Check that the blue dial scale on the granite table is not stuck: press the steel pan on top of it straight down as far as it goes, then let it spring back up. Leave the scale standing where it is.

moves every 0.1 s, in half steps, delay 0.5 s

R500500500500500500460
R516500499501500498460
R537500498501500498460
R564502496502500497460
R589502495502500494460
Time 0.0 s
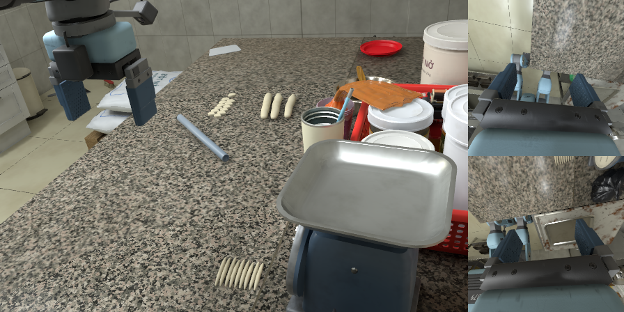C530 R454559379500600500594500465094e458499280 L360565440500600500594500465094e261532446

R602504495502500494460
R604508496502500494475
R604512496503500492500
R605516494503500492500
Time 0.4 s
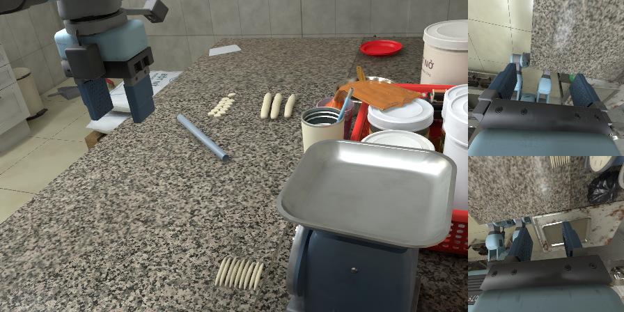C530 R460558378501600501594499465054e458500279 L360565440500600500594500465094e261532446

R602522495502500491500
R601528496502500491500
R598536497504500491500
R596542496504500491500
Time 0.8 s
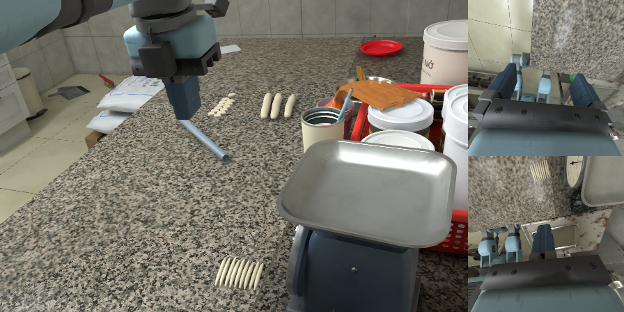C530 R482560377505600503594496465000e459504278 L360565440500600500594500465094e261532446

R594550496503500492500
R588556497503500492500
R578556499503500492500
R567554498503500492500
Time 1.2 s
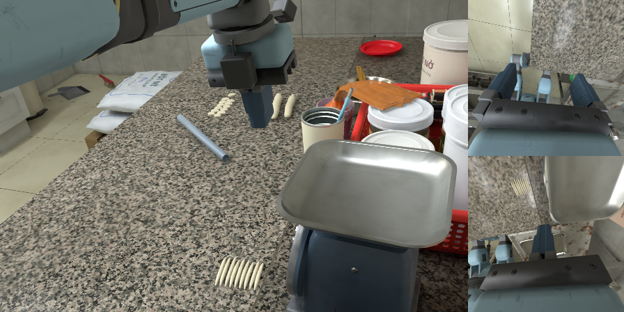C530 R505565376510599505593492465000e461506282 L360565440500600500594500465094e261532446

R551544499
R536532499502500497500
R519518502502500497500
hold
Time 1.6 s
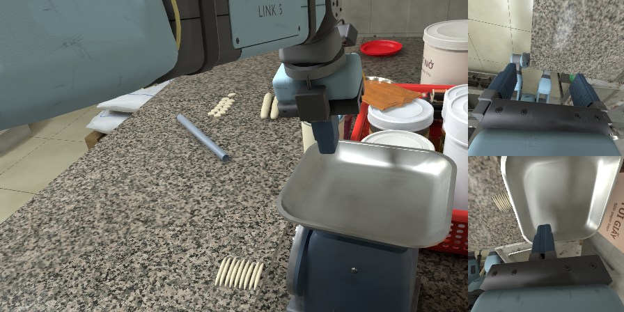C530 R525577375515599507593488464000e463510289 L360565440500600500594500465094e261532446

R500500500
R500500500
hold
R500512500
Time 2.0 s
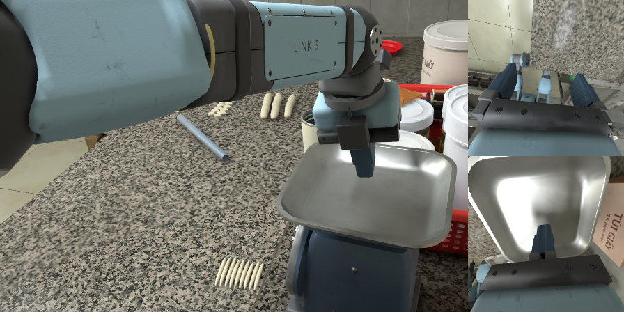C530 R536586374518598509592486464000e465515296 L360565440500600500594500465094e261532446

R500526500
R500538500
R500542500
R500542500
R500538500
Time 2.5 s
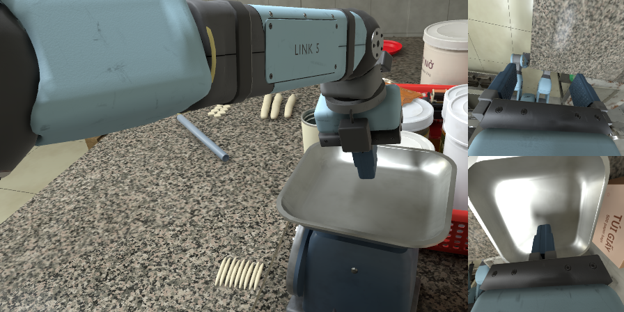C530 R536586375519598509592486464000e465515297 L360565440500600500594500465094e261532446

R500532500
R500530500
R500530500
R500530500
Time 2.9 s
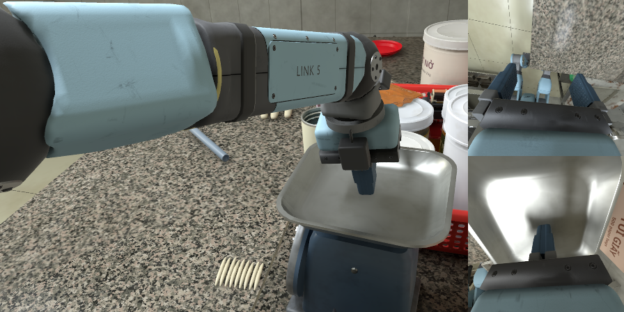C530 R536594375519598509592485464000e465518298 L360565440500600500594500465094e261532446

R500530500
R500530500
R500532500
R500534500
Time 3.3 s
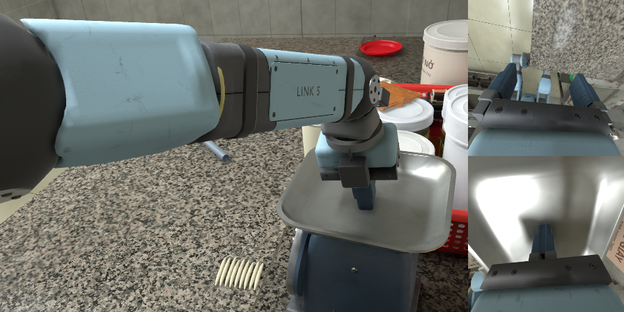C530 R536599375519598509592485464000e466520300 L359565440500600500594500465094e261532446

R500536500
hold
R500538500
hold
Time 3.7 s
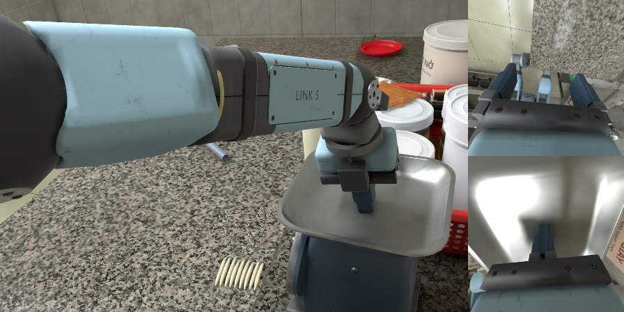C530 R536600375520598509592485464000e466520301 L359565439500600500594500465094e261532446

hold
R500522500
R500506500
R500488500
R500472500502500501540
R498454499502500501540
R494434498503500500540
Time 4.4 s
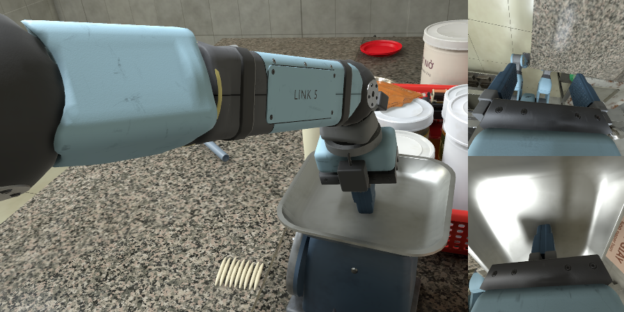C530 R536600375520598508592484465000e466520301 L359565439500600500594500465094e261532446

R486418495501500498540
R482414491500502500540
R482424491499502502540
R483438492499500502528
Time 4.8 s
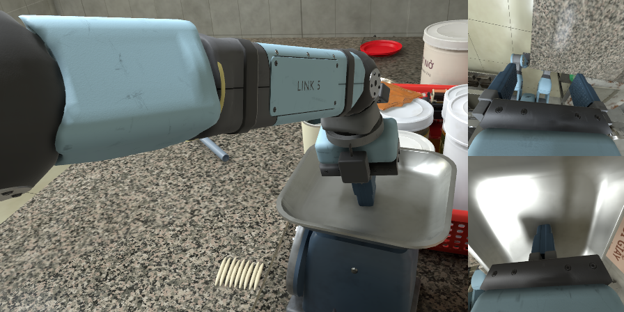C530 R536597374519598508592485465000e465519299 L360565440500600500594500465094e261532446

R488454493
R491468496
R497482498
hold
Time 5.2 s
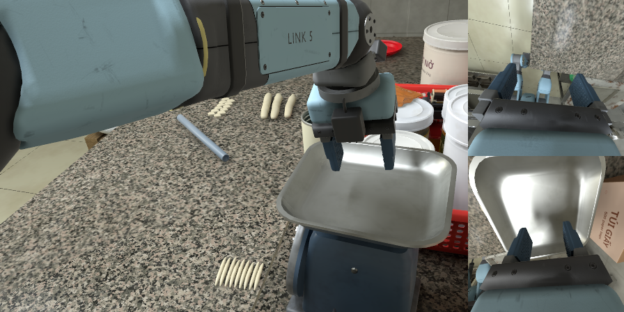C530 R533579373519598509592485464066e464513292 L360565440500600500594500465094e261532446

hold
hold
hold
hold
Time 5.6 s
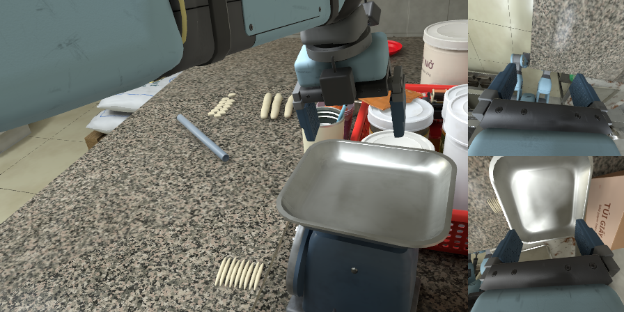C530 R530568372519598509592485464094e463511288 L360565440500600500594500465094e261532446

hold
hold
hold
hold
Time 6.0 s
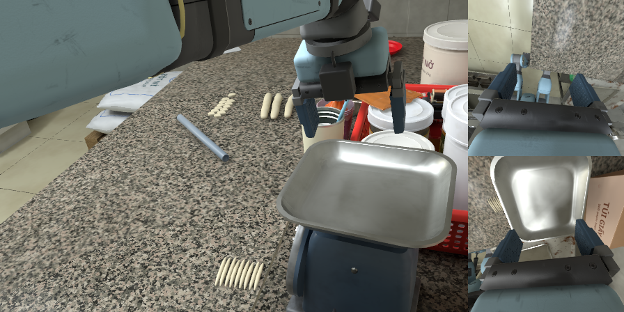C530 R530568372519598508592486464094e463510288 L360565440500600500594500465094e261532446

hold
hold
hold
hold
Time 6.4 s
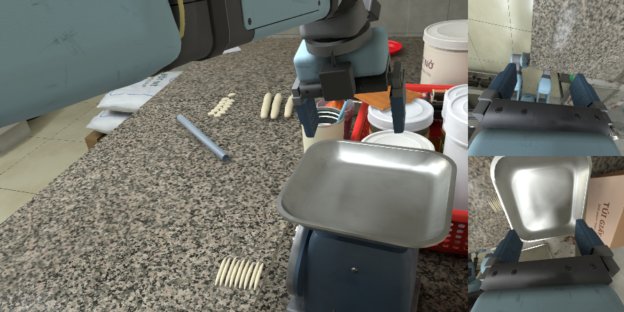C530 R530568372519598508592486464094e463510288 L360565440500600500594500465094e261532446

hold
hold
hold
hold
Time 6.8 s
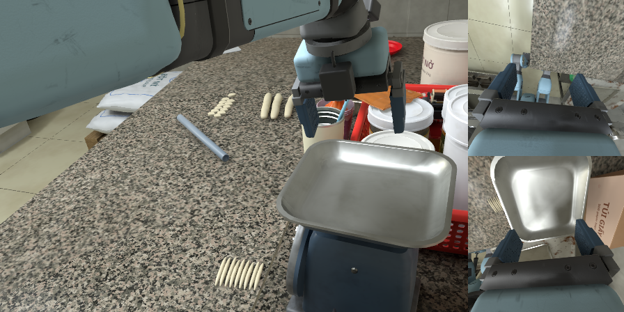C530 R530568372519598508592486464094e463510288 L360565440500600500594500465094e261532446

done
